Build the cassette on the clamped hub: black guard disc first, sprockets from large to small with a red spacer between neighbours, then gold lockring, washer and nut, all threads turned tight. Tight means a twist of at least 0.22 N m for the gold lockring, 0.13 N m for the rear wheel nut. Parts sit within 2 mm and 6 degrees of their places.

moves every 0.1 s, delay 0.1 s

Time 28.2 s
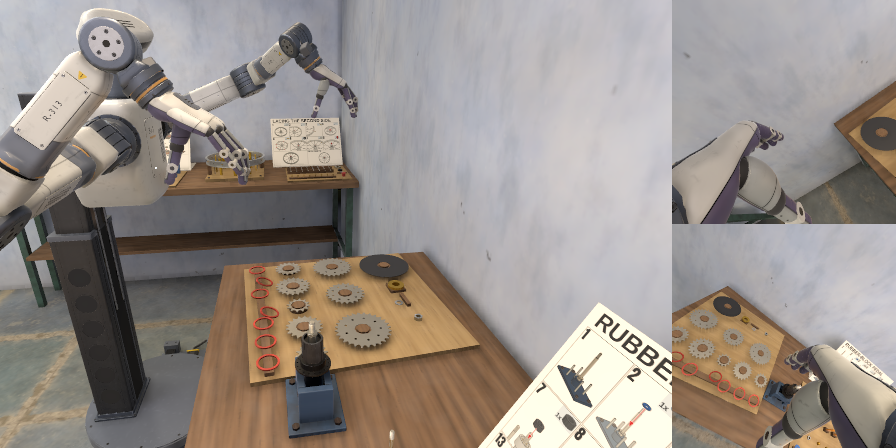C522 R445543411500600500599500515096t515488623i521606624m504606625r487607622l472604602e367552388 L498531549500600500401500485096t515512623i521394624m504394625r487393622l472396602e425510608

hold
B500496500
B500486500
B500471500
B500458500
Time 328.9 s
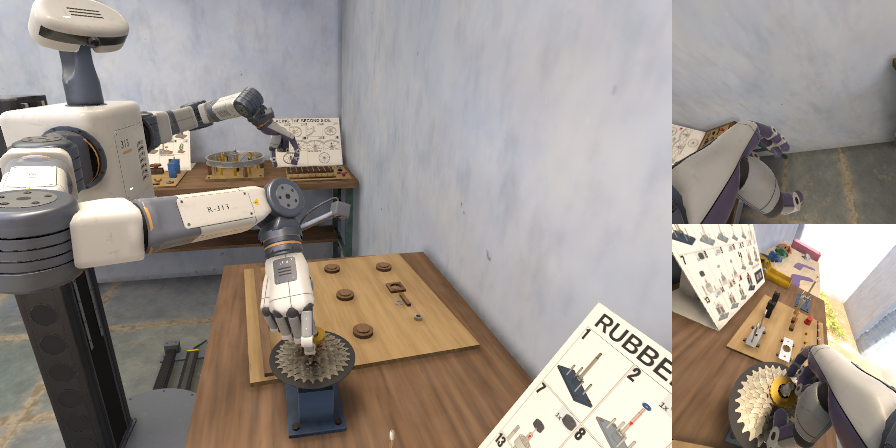C522 R490599377521598501505500400029t514517607i516577607m506544568r490542560l478540554e415544350 L457573578501600499418501442055t515488624i524418625m507418625r490460566l479461559e375540619

Rr500500502l500500502
hold
hold
Rr500499501l501500501
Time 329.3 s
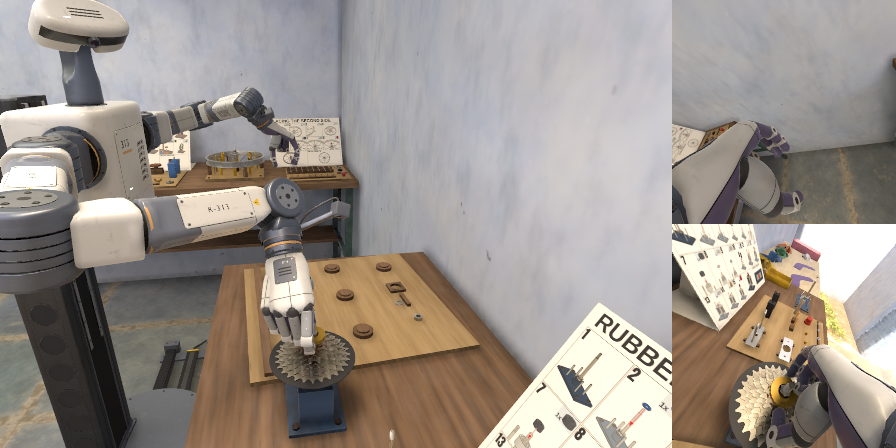C522 R490599377521598501505500400028t516517607i516577608m506544574r490541565l479540559e415544350 L457573578501600499418501442055t515488624i524418625m507418625r490460566l479461559e375540619

Rr500499501
hold
Rr500500501l500499501
Rr500500501
hold
hold
R500499500
R499499500
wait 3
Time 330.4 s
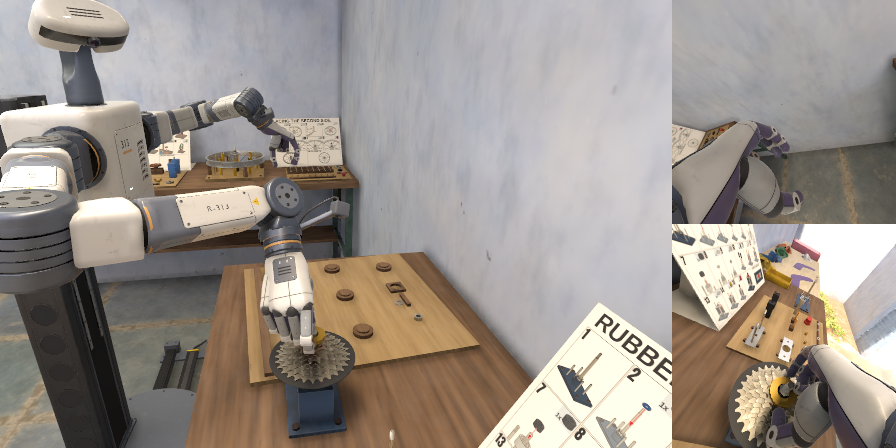C522 R489599377521598501505500400028t516517607i516577608m506544574r490540566l478539560e415544350 L457573578501600499418501442055t515488624i524418625m507418625r490460566l479461559e375540619

R500496500
R500491500
R500483500
R500476500
R500469500
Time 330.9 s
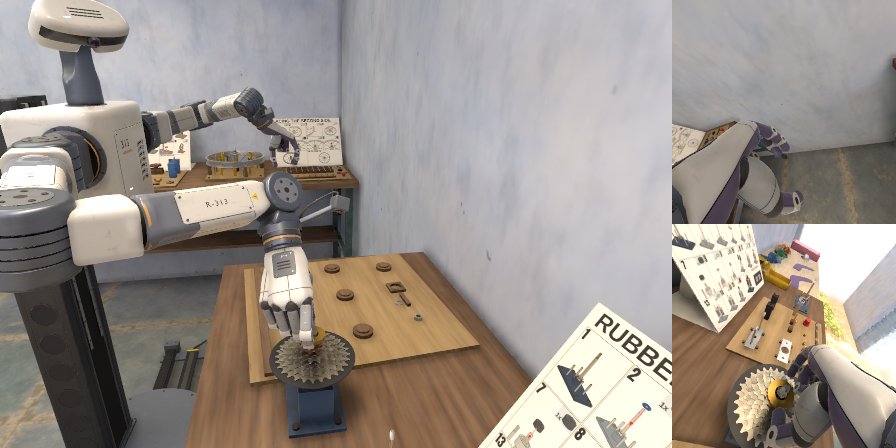C522 R489595377521598501504500400028t516517607i516577608m506544574r490540566l478539560e415543350 L457573578501600499418501442055t515488624i524418625m507418625r490460566l479461559e375540619

R500467500
R500477500
hold
hold
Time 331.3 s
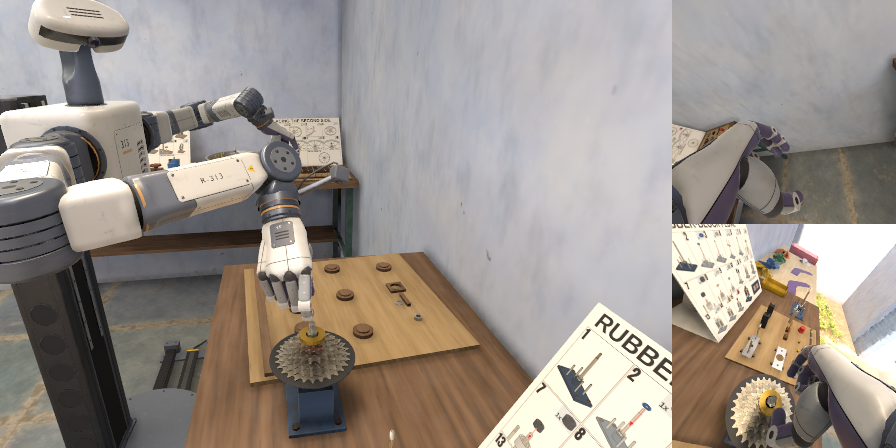C522 R489584377521598501504500400028t516517607i516577608m506544574r490540566l478539560e414541350 L457573578501600499418501442055t515488624i524418625m507418625r490460566l479461559e375540619

hold
hold
R505499509500499500500t501505500i501495500
R511498518500497501500
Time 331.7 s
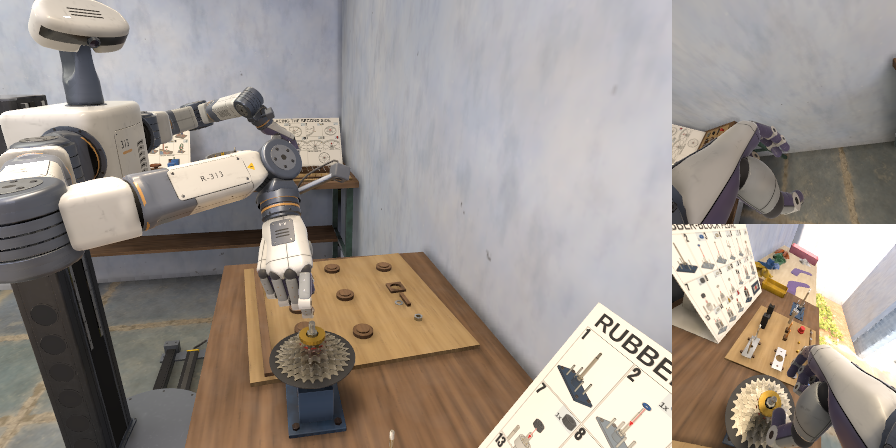C522 R490584377521598501505500400028t516517607i516577608m506544574r490540566l478539560e415541350 L457573578501600499418501442055t515488624i524418625m507418625r490460566l479461559e375540619

R518498530500496501500e526494519
R523499538500496502500t500503500i500495500
R527503546500496501500
R529508549500496501500
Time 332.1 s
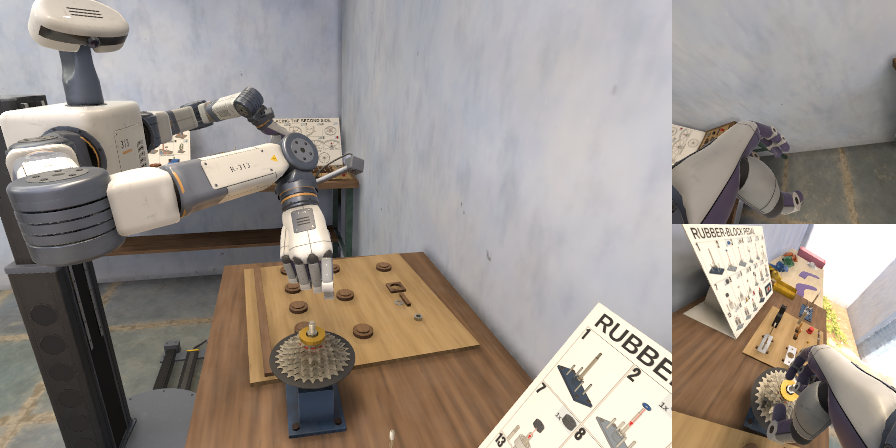C522 R497583390519598502510500400020t517522607i517570608m506544574r490540566l478539560e424539356 L457573578501600499418501442055t515488624i524418625m507418625r490460566l479461559e375540619

R530514550499496501500t500503500
R530518549499496501500t500500499i500498499
R528524548500496501500t500505498i501493498m500500498r500500498l501501498
R527527547500496501500t500500499i500498499m500500501r500499500l501500500e527510544
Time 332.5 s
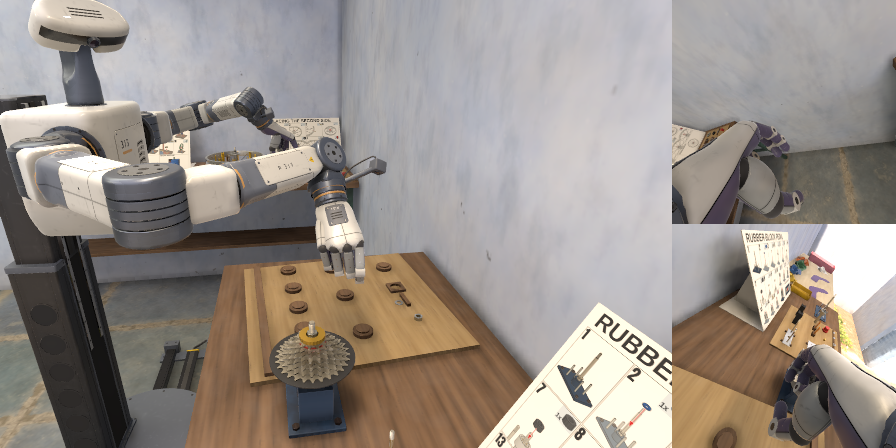C522 R510589409517599502515499401016t517525606i517568607m506544574r490540566l478539560e439541371 L457573578501600499418501442055t515488624i524418625m507418625r490460566l479461559e375540619

R527530545500496501500t501505499i501495499m500500499r500500498l500501498e524510545
R527531544500496501500t500499501i499504501m500500502r500500501l500500501e522511548
R526532544500496501500m500500501
R526531545500496501500t500498501
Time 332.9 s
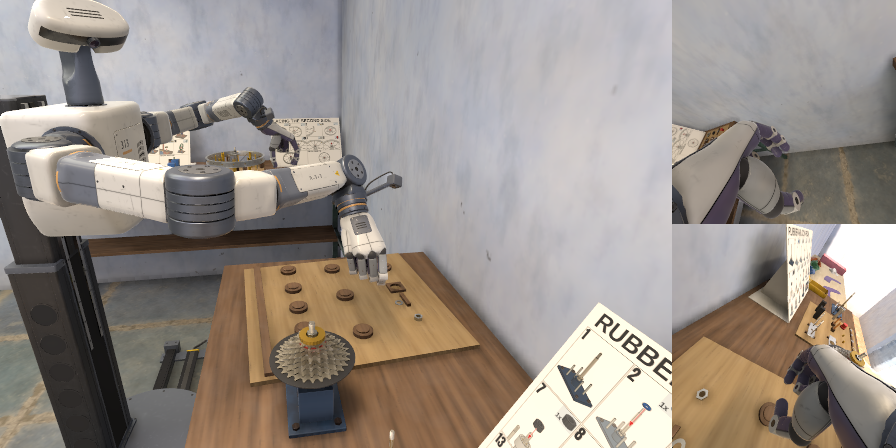C522 R521601427514599503520500402012t517527606i518565607m506544574r490540565l479539559e450546389 L457573578501600499418501442055t515488624i524418625m507418625r490460566l479461559e375540619

R525533543500496501500
R525534542500496500500
R522534536500496500500
R518531530500496500500
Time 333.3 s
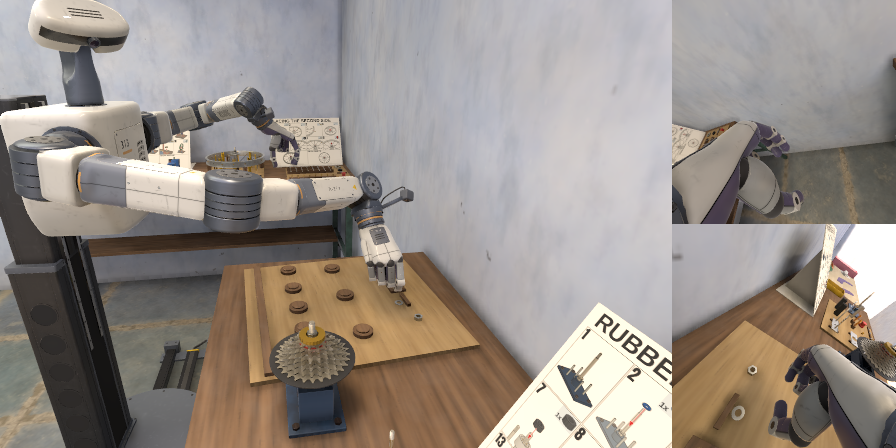C522 R531614444512599503525500403015t517526606i517568607m506544574r490540566l479539559e455553411 L457573578501600500418501442055t515488624i524418625m507418625r490460566l479461559e375540619

R513525520
R508520513
R504511506
R502504502500500500500
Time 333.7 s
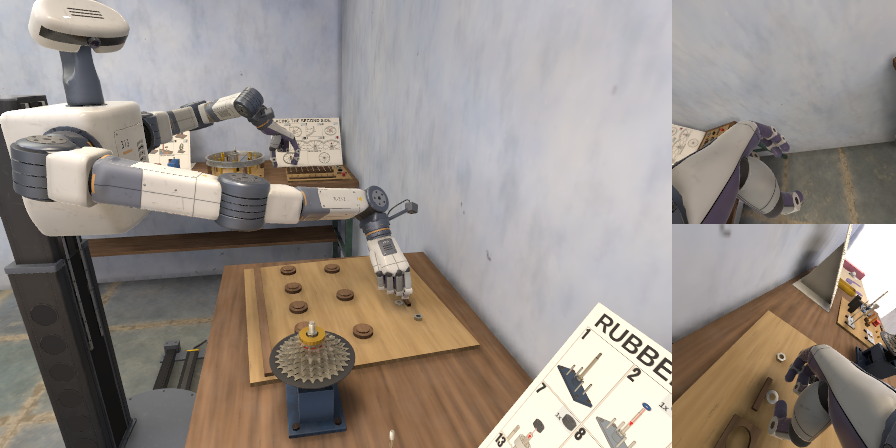C522 R536624452512599504528500404015t517526606i517568607m506544574r490540566l479539559e455560430 L457573578501600499418501442055t515488624i524418625m507418625r490460566l479461559e375540619

R501500500
hold
hold
R501509500500495500500
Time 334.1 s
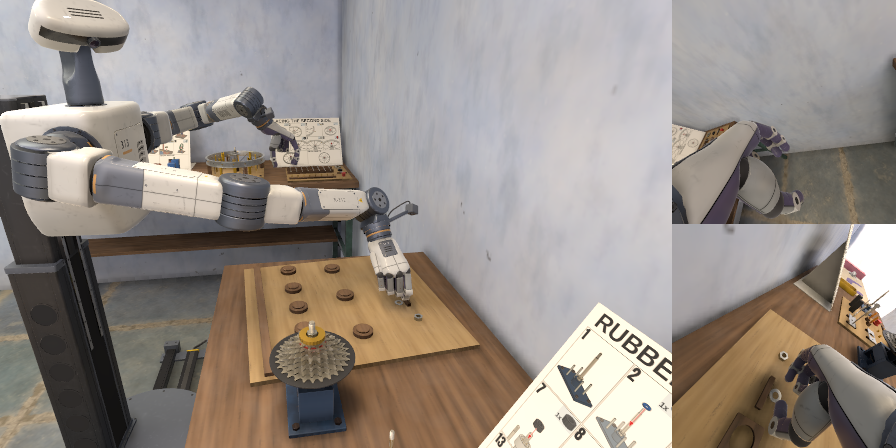C522 R536624452512599504528500404015t517526606i517568607m506544574r490540566l479539559e455560430 L457573578501600499418501442055t515488624i524418625m507418625r490460566l479461559e375540619

R502517499500491500500
R501518499
R501512499500497500500
hold
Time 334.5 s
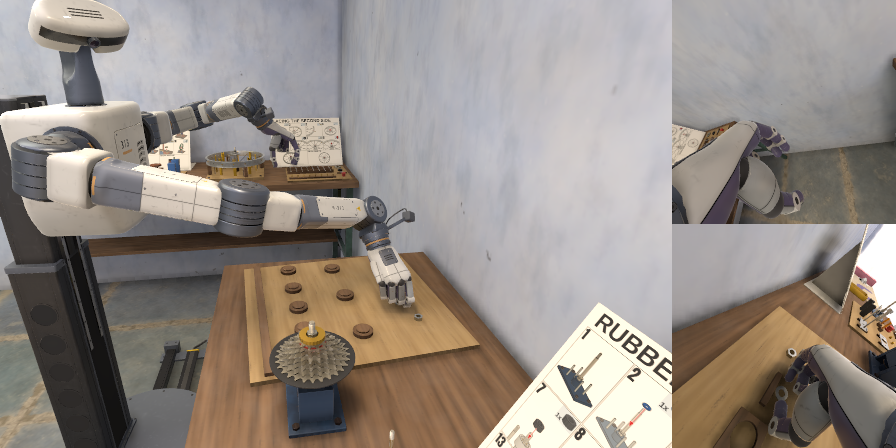C522 R537630452511599505536500407015t517526606i517568607m506544574r490540566l479539559e454562429 L457573578501600499418501442055t515488624i524418625m507418625r490460566l479461559e375540619

hold
hold
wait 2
R500501500
hold
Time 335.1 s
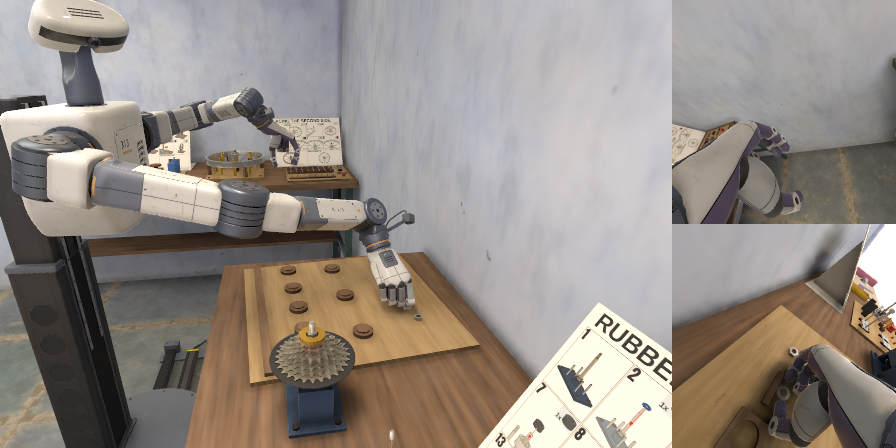C522 R537631452511599505536500407015t517526606i517568607m506544574r490540566l479539559e454563429 L457573578501600499418501442055t515488624i524418625m507418625r490460566l479461559e375540619

R500502501
hold
R500502500
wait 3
Rt501510500i501490500
Rt500502500i500498500m500500499
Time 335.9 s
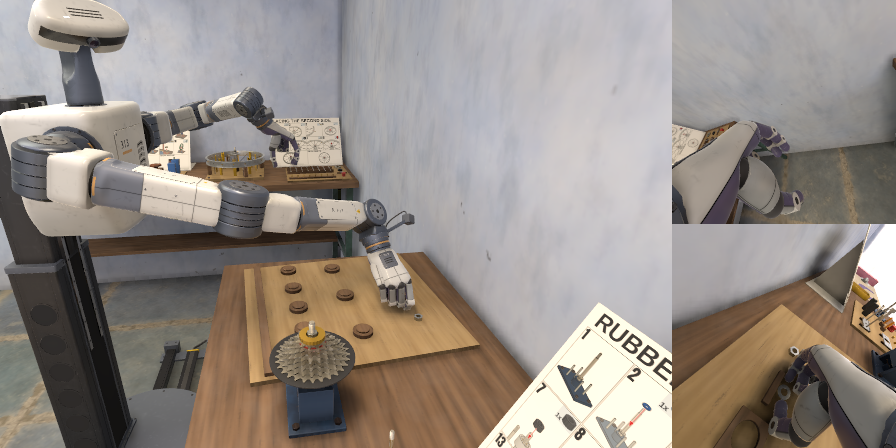C522 R537631452511599505536500407015t517526606i517568607m506544574r490540566l479539559e454563429 L457573578501600499418501442055t515488624i524418625m507418625r490460566l479461559e375540619

Rt501504499i501497499m500500497r500500497l500500497
Rt501501499i500500499
Rm500500497r500500497
R500501500i500499500m500500497r500500497l501501498
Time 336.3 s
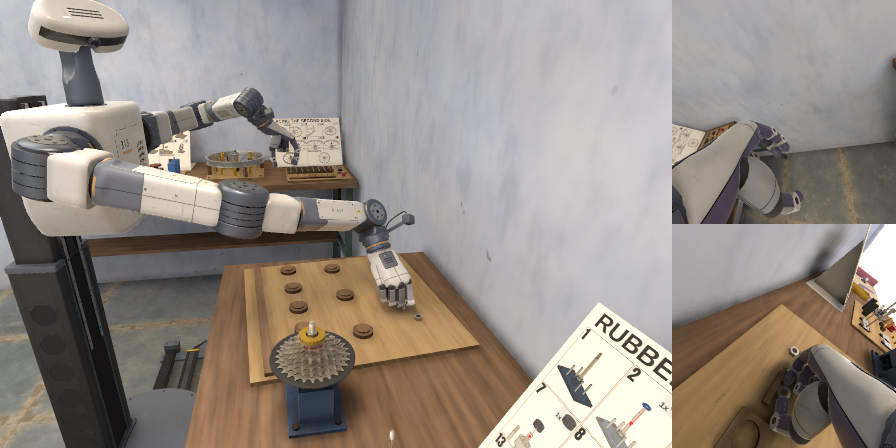C522 R537631452511599505536500407008t517531606i518564607m506544572r490540564l478539557e454563429 L457573578501600499418501442055t515488624i524418625m507418625r490460566l479461559e375540619

R500501500i500499500m500500497r500501498
Rt500501500
Rr500501499l500500499
Ri500499500
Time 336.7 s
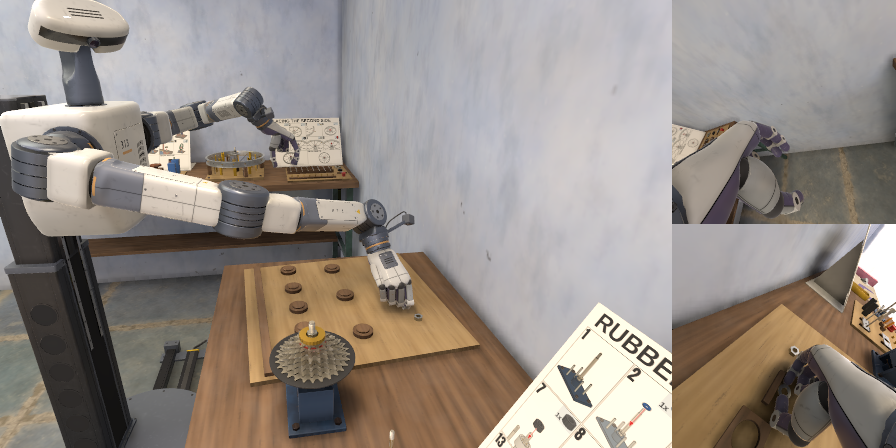C522 R537631452511599505536500407006t518532605i518563607m506544569r490541561l479540555e454563430 L457573578501600499418501442055t515488624i524418625m507418625r490460566l479461559e375540619

hold
Rt500501500
Ri500498500
R500500500t500502500m500500499
R500499500i500497500r500501499l500500499
R500498500m500500498
R501496500i500498499m500500499
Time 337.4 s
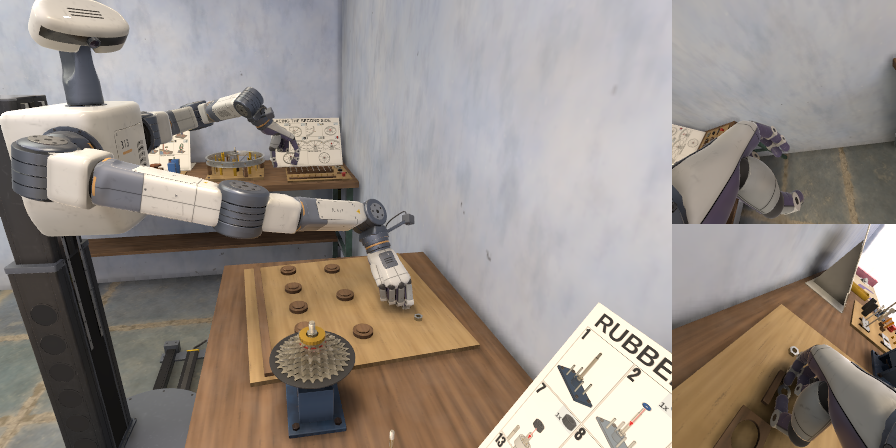C522 R537631452511599505536500407006t518532606i518562607m506544568r490542560l478540554e454563429 L457573578501600499418501442055t515488624i524418625m507418625r490460566l479461559e375540619

R501494500
R500492500t500503499m500500501r500499500l501500501
R500490500
R500488500
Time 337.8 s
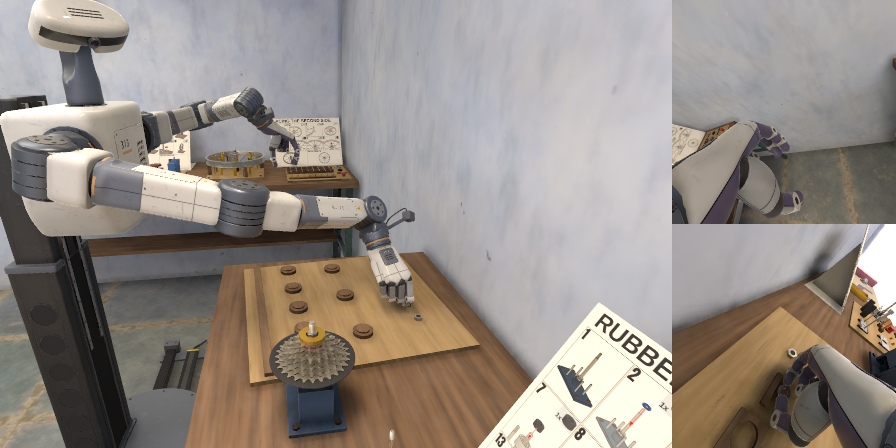C522 R537629452511599505536500407006t518532606i518562607m506544567r490542560l479540554e454562429 L457573578501600499418501442055t515488624i524418625m507418625r490460566l479461559e375540619

R500487500
R500491501
hold
hold
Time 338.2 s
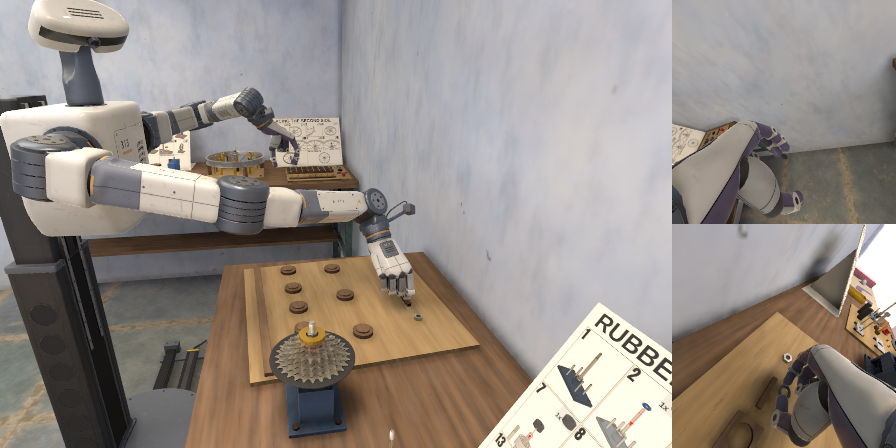C522 R537624452511599505536500407005t518533606i518562607m506544568r490541560l479540555e455560427 L457573578501600499418501442055t515488624i524418625m507418625r490460566l479461559e375540619

hold
R495494491500496500500
R489488482500492500500
R484481471500490500500
R480477466501490500500
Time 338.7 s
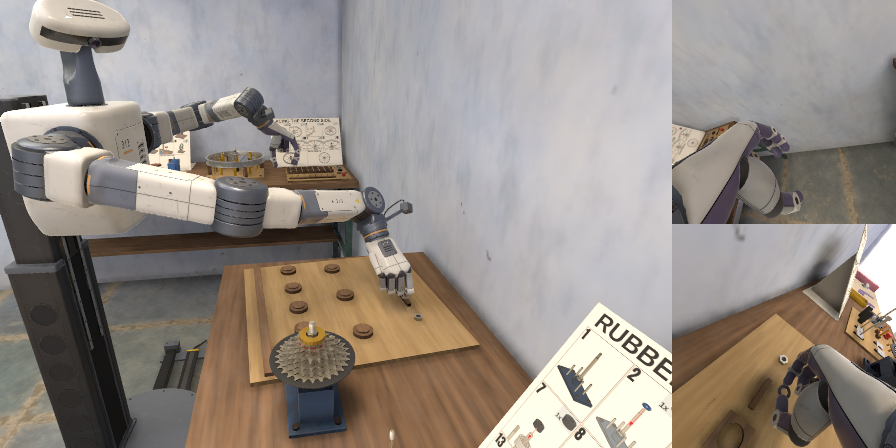C522 R535622449511599505541500409005t518533606i518562607m506544568r490541560l479540555e455559418 L457573579501600499418500442055t515488624i524418625m507418625r490460566l479461559e375540619

R477473461501490500500e489481433
R475472458501490501500e484479435
R474471457500490501500t500503498i500497499l500500499
R474470456500490501500t500504498m500500499r500501499l500501499
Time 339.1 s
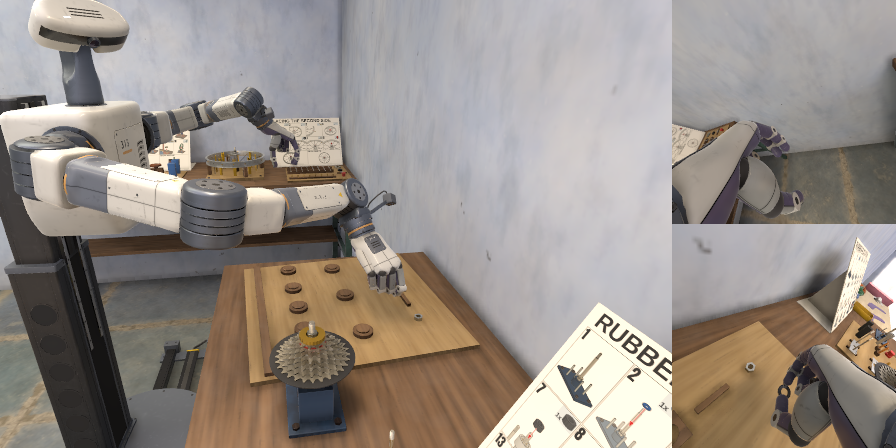C522 R526612435511599507553500415005t518533606i518562607m506544568r490541560l479540555e450552393 L457573578501600499418501442055t515488624i524418625m507418625r490460566l479461559e375540619

R474470456501490501500
R474470456501490501500m500501498l500501499
R474471456500490501500r499500499
R475470457500490500500t501503499e461485455
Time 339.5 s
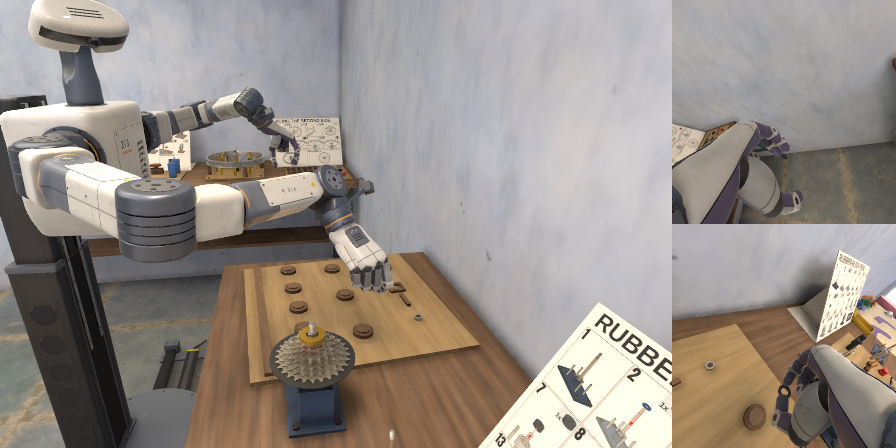C522 R515601418509599509564501423005t517533606i518562608m506544567r490542559l479541554e438546371 L457573578501600499418501442055t515488624i524418625m507418625r490460566l479461559e375540619

R474471456501490501500t500502499m500500501e457487459
R474472455501490501500r500500501l500499501e453488461 L500500500
R473475454501490501500t500502499i500498499m500499502
R472480454500489500500
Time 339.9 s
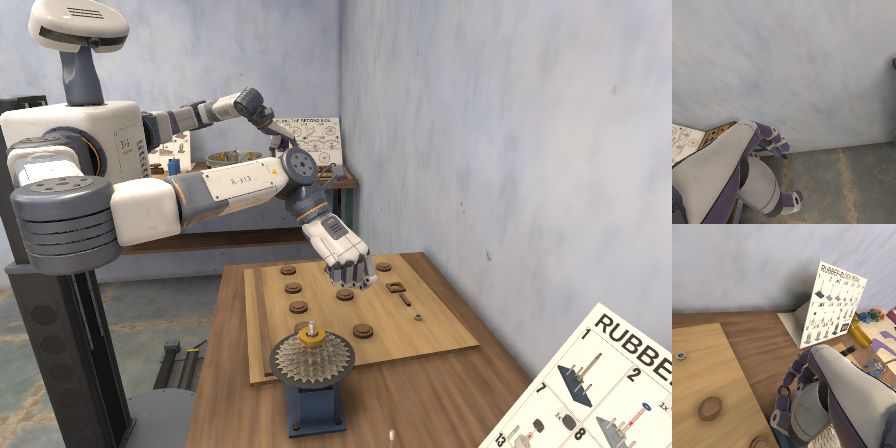C522 R503588398507599511575502434006t518533606i518562608m506544567r490542559l478541554e416541351 L457573578501600499418501442055t515488624i524418625m507418625r490460566l479461559e375540619

R474489457500490500500
R478497462501490500500
R484506471501490501500
R488512479501491501500
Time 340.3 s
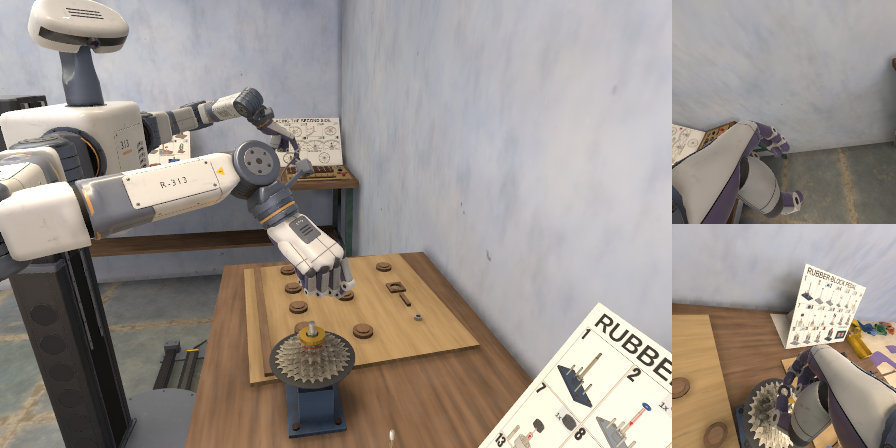C522 R493584384506599512583502444005t518533606i518562608m506544568r490542560l478540554e401541344 L457573578501600499418501442055t515488624i524418625m507418625r490460566l479461559e375540619

R493515489500494500500
R497514496
R500509500
hold
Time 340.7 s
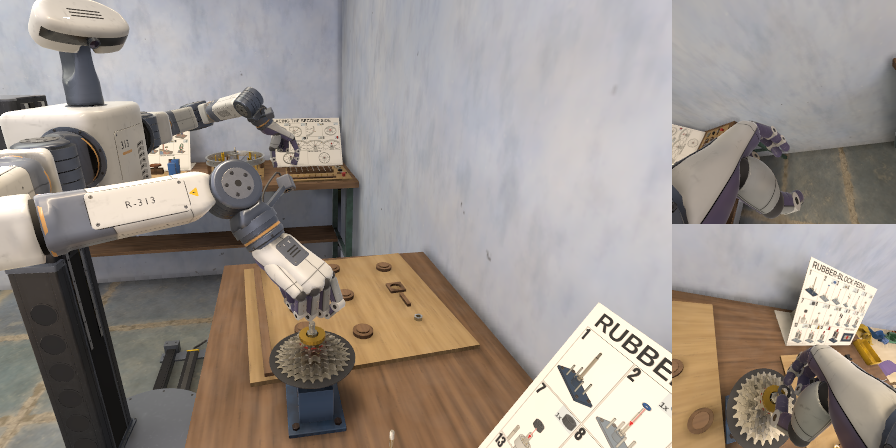C522 R490589378504599513588503452005t518533606i518562608m506544568r490542560l478540554e394542341 L457573578501600499418501442055t515488624i524418625m507418625r490460566l479461559e375540619

hold
hold
R500502499500500499500
R499503499499500498500
R499504499499500498500
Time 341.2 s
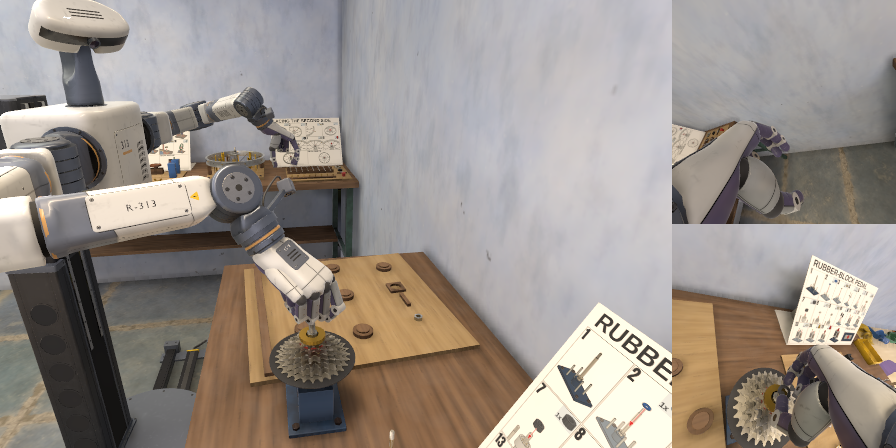C522 R490590378505599513588502452005t518533606i518562608m506544568r490542560l478540554e394542341 L457573578501600499418501442055t515488624i524418625m507418625r490460566l479461559e375540619

R500503500
R500503499
R500504500
R500505500
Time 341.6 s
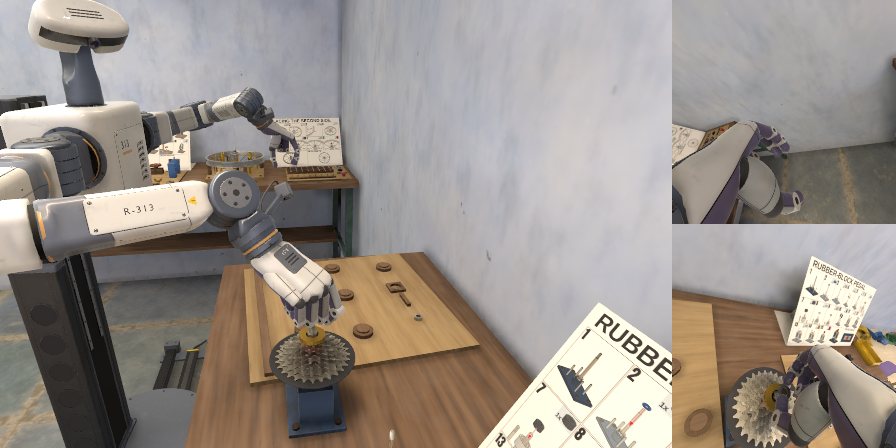C522 R490591378506599512588500452005t518533606i518562608m506544568r490542560l478540554e393543341 L457573578501600499418501442055t515488624i524418625m507418625r490460566l479461559e375540619

R500506500
R500507500
R500509500
R500508500r500500501l501500501
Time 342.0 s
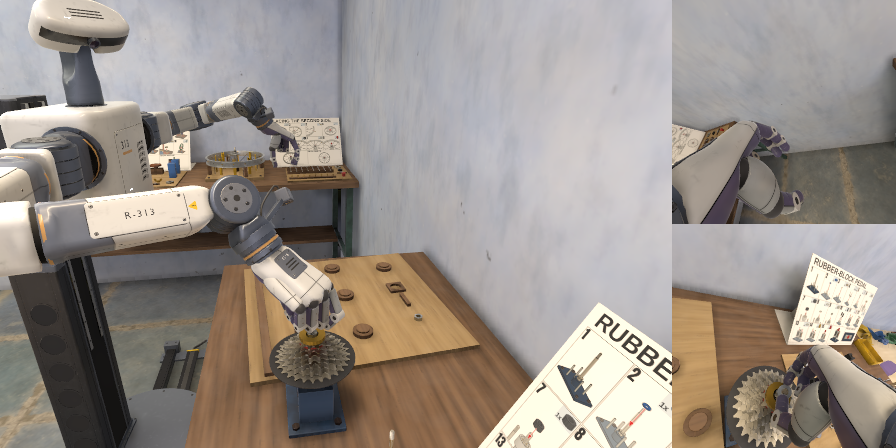C522 R490593378506599512588500452005t518533606i518562607m506544568r490542560l478540554e393543341 L457573578501600499418501442055t515488624i524418625m507418625r490460566l479461559e375540619

R500506500
hold
hold
hold
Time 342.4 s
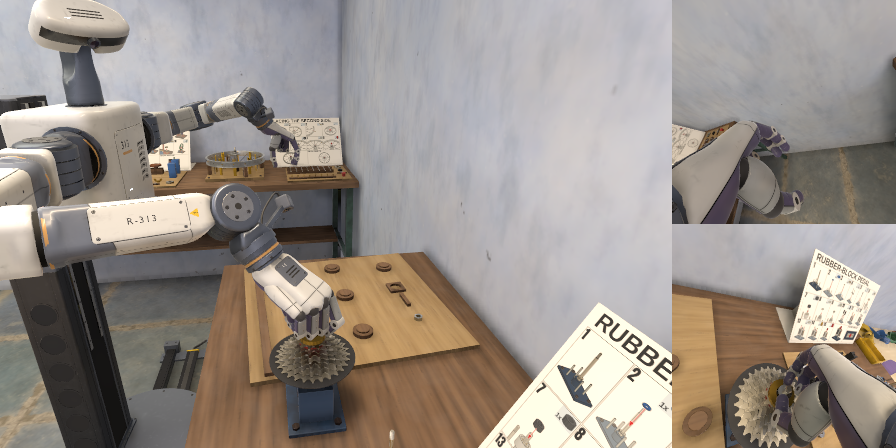C522 R490596378506599512588501452005t518533606i518562607m506544568r490542560l479540555e393543341 L457573578501600499418501442055t515488624i524418625m507418625r490460566l479461559e375540619

Rt500501500i500499500
Rt500499500i500499500
Rt500497501i500502500
Rt500495500i500505500
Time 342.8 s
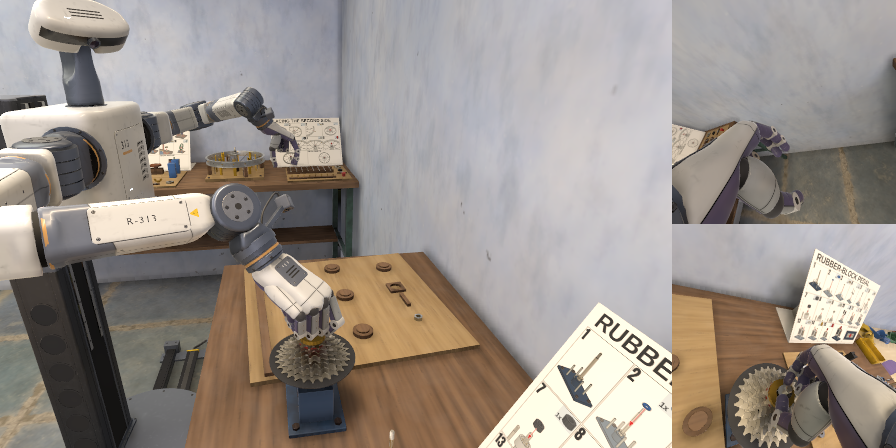C522 R490596378506599512588501452005t518533606i518562608m506544568r490542561l479540555e393543341 L457573578501600499418501442055t515488624i524418625m507418625r490460566l479461559e375540619

Rt499494500i499507500m500500502r500499501l500500501
Ri499505500m500500504r500499503l500499502
Rt500497500m500500505r500498503l500499503
Rm500500504r500499503
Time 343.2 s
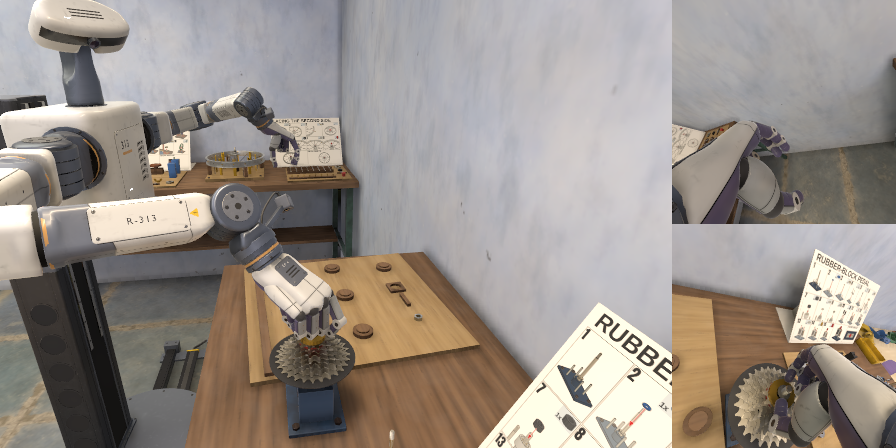C522 R490596378506599512588500452014t517527606i517568608m506544569r490541562l478540556e393543341 L457573578501600499418501442055t515488624i524418625m507418625r490460566l479461559e375540619

Rm500500503r500500502
R500499500r500500502l501500502
R500495500
R500489500
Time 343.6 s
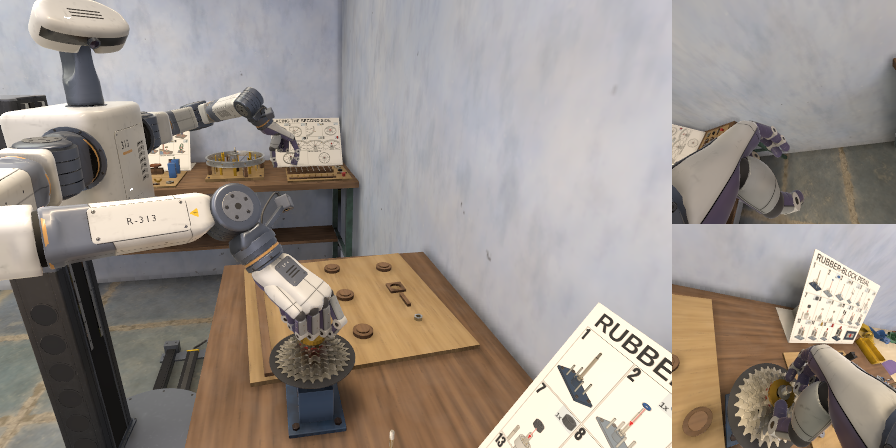C522 R490596378506599512588501452015t517526606i517569608m506543574r490540565l478539558e393543341 L457573578501600499418501442055t515488624i524418625m507418625r490460566l479461559e375540619

R500485500
R500483500
R500484500
R500485500
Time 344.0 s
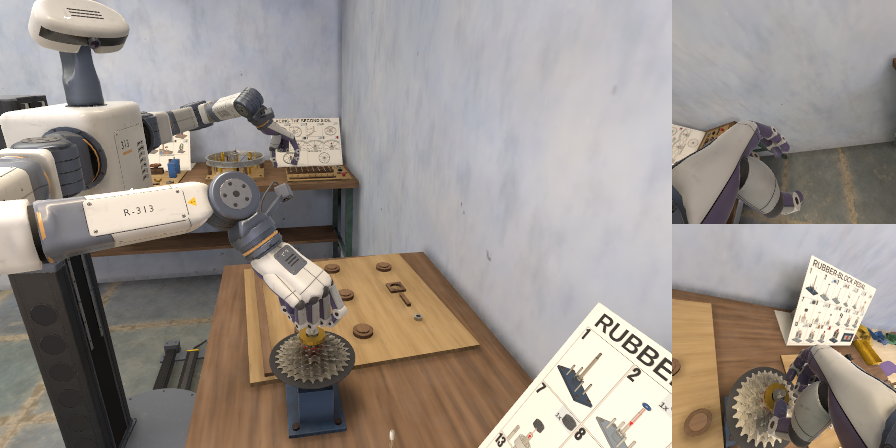C522 R490591378506599512588500452015t517526606i517569608m506543574r490540566l479539560e393543341 L457573578501600499418501442055t515488624i524418625m507418625r490460566l479461559e375540619

R500489500
hold
hold
hold
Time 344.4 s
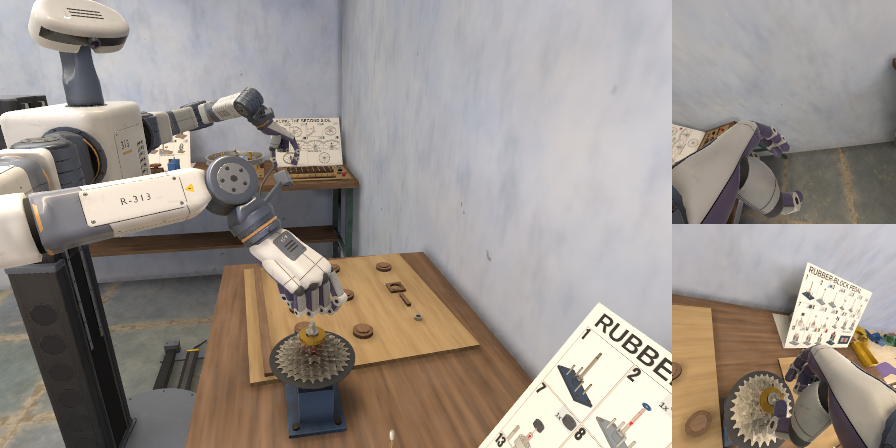C522 R490586378506599512588500452015t517526606i517569608m506543574r490540566l479539560e393542341 L457573578501600499418501442055t515488624i524418625m507418625r490460566l479461559e375540619

R506499507501499500500
R513497514501497500500
R522495524501496499500
R528496531501497499500e534497514
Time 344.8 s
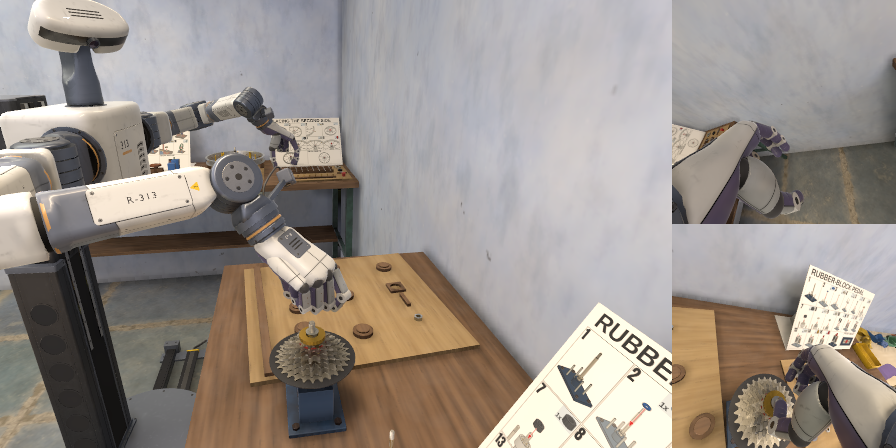C522 R492586380506599513588501453015t517526606i517569608m506543574r490540566l479539560e396542342 L457573578501600499418501442055t515488624i524418625m507418625r490460566l479461559e375540619

R533499536501497500500e540495519
R536503540501497500500
R537510540501497499500
R536516540501497499500
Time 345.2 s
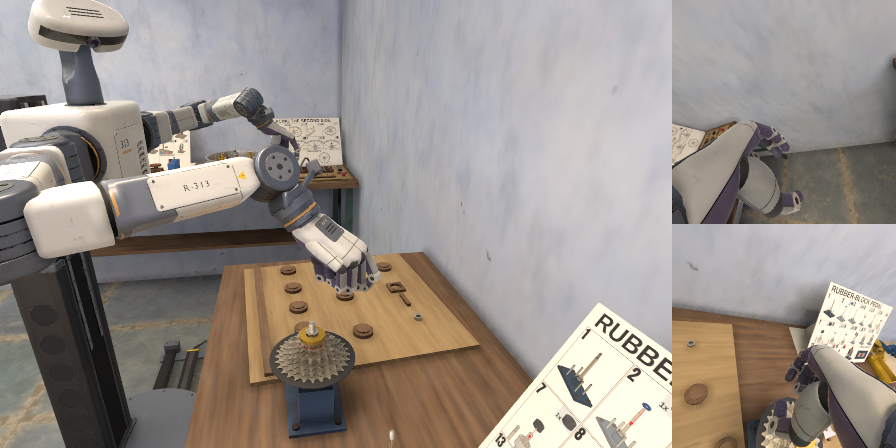C522 R505585393506599515591501457015t517526606i517569608m506543574r490540566l479539560e411541348 L457573578501600499418501442055t515488624i524418625m507418625r490460566l479461559e375540619

R535521538501496499500
R534525537501496499500
R532529535501497499500e531509529
R531532534501497499500
